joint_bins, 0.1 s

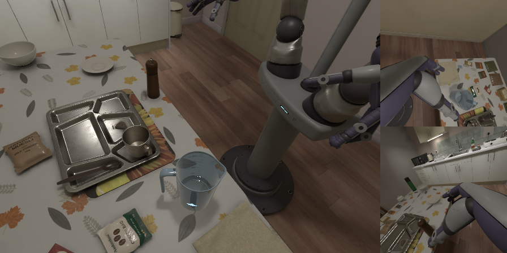R joints -30 1 124 92 -54 -15, 455 -194 1076, 73 31 -61, 37 -93 -3, 106, tips 16 -12 136, 28 115 137, 5 116 138, -18 116 134. L joints 15 -16 112 143 -47 -50, 390 396 1108, 78 -19 -60, 24 -79 56, 106, tips 17 12 136, 28 -115 137, 6 -116 138, -18 -116 134. Camera 737 618 1379, -22 -64 -74, -96 26 7

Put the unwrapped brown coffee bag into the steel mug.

128 128 128 128 128 128 255 128 128 128 128 128 128 128 128 128 128 128 128 128 128 128 128 128 128 255 128 128 128 128 128 128 128 142 128 129 136 130
